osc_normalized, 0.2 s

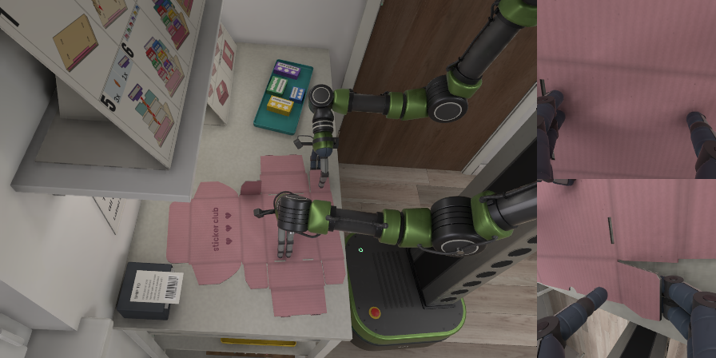R 437 -137 837, 0 47 -88, 0 -88 -47, 40, tips 0 -29 145, 12 28 146, -12 28 147. L 567 20 816, 0 0 -100, 0 -100 0, 126, tips 0 75 146, 12 -74 147, -12 -74 147. Base. Camera 711 508 1823, -10 -55 -83, -99 8 7

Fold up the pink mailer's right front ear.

[-0.003, 0.115, 0.110, 0.000, 0.000, 0.000, 0.37, 0.000, 0.000, 0.000, 0.000, 0.000, 0.000, 0.000, 0.000, 0.000, 0.000, 0.000, 0.000, 0.000, 0.000, 0.000, -0.84, 0.000, 0.000, 0.000, 0.000, 0.000, 0.000, 0.000, 0.000, 0.000, 0.000, 0.000, 0.000]
